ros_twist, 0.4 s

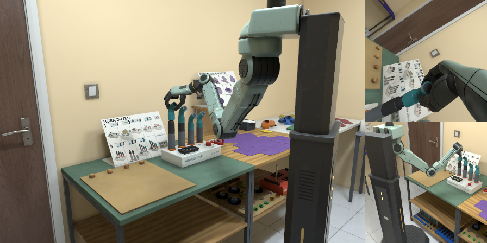R 700 -339 336, 52 -15 -84, 76 52 38, 24, tips 19 34 148, 31 78 150, 8 77 149, -13 52 68. Base. Camera -232 968 584, 54 -82 -21, -84 -55 -2

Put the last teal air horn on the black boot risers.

twist: {linear: {x: 0.000, y: 0.000, z: -0.009}, angular: {x: 0.01, y: -0.01, z: 0.00}}
gripper: {position: 0.009}
thumb: {thumb_x: 0.000, thumb_y: 0.000, thumb_z: 0.000}
index: {index_x: 0.000, index_y: 0.000, index_z: 0.000}
middle: {middle_x: 0.000, middle_y: 0.000, middle_z: 0.000}
ring: {ring_x: 0.000, ring_y: 0.000, ring_z: 0.000}
cmd_vel: {linear: {x: 0.000, y: 0.000}, angular: {z: 0.000}}
